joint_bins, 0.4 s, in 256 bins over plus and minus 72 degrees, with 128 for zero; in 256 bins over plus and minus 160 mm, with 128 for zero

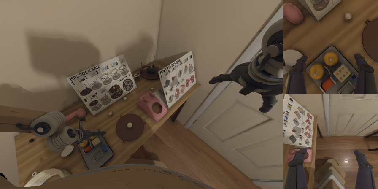R joints 155 17 -114 137 -77 28 -31, 323 -270 1220, 37 -37 -85, -71 -71 0, 126, tips 0 -74 146, 0 74 147. L joints 67 58 -118 131 -44 -61 -119, 272 321 857, 39 5 -92, 13 -99 0, 126, tips 0 73 147, 0 -74 147. Torso joints 596. Base. Camera 92 8 1461, 64 6 -77, 9 -100 0

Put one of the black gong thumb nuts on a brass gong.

128 128 128 128 128 128 128 255 128 128 128 128 128 128 131 135 129 128 117 133 148 219 128 117 128 128 137 128 128 128 128 128
